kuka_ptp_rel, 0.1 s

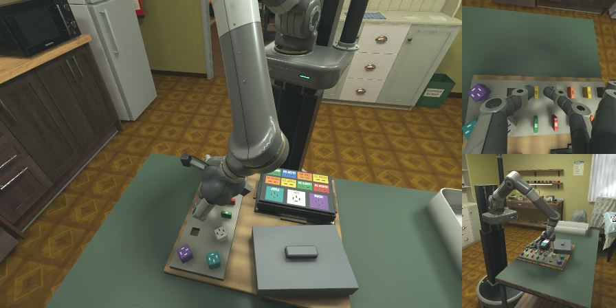R joints 9 56 34 95 -91 77 -159, 639 16 86, 7 -51 -86, -95 -30 9, 16, tips 0 -21 176, 30 124 158, 0 19 179, -30 124 158. Torso joints 838. Base. Camera 898 282 580, -61 -41 -68, -54 84 -1

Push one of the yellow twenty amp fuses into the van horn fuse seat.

PTP_REL {A1 -0.14, A2 0.29, A3 -0.13, A4 -0.13, A5 -0.11, A6 -0.12, A7 0.21}
GRIP(16.1)
